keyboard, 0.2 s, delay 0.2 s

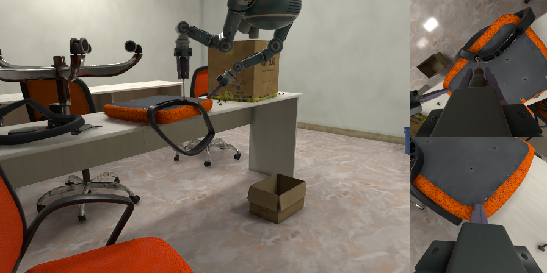R 17 243 1809, -71 71 -1, -2 0 100, 0. L -108 115 1615, -1 100 0, -95 -1 -30, 30. Camera 1075, 0 25 97, 100 1 0

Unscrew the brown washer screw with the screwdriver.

L> d1 r1 e26 x30
